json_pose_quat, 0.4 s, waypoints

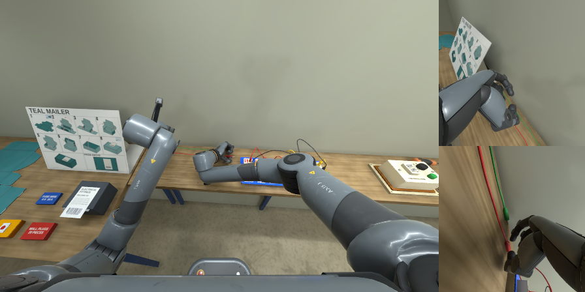R 613 -65 13, 10 -73 -68, 98 -5 20, 11, tips 17 27 107, 26 65 109, 6 44 75, -13 40 67. L 583 210 227, 58 -41 -70, -43 -89 16, 9, tips 17 -29 107, 26 -64 109, 6 -44 75, -13 -40 67. Base. Head 0 48. Camera 129 0 623, 67 0 -74, 0 -100 0
{"right": {"position": [0.613, -0.065, 0.013], "rotation": [0.335, 0.691, 0.602, -0.218], "gripper": 0.011, "thumb": [0.017, 0.027, 0.107], "index": [0.026, 0.065, 0.109], "middle": [0.006, 0.044, 0.075], "ring": [-0.013, 0.040, 0.067]}, "left": {"position": [0.583, 0.210, 0.227], "rotation": [0.159, 0.904, -0.176, 0.354], "gripper": 0.009, "thumb": [0.017, -0.029, 0.107], "index": [0.026, -0.064, 0.109], "middle": [0.006, -0.044, 0.075], "ring": [-0.013, -0.040, 0.067]}, "base": [0.000, 0.000, 0.000], "head": [-0.001, 0.836]}

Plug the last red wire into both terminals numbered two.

{"right": {"position": [0.613, -0.065, 0.007], "rotation": [0.334, 0.692, 0.603, -0.217], "index": [0.025, 0.065, 0.109]}, "left": {"position": [0.582, 0.210, 0.228], "rotation": [0.154, 0.904, -0.177, 0.358], "thumb": [0.017, -0.029, 0.108], "index": [0.025, -0.065, 0.109], "middle": [0.006, -0.044, 0.074], "ring": [-0.013, -0.040, 0.066]}}
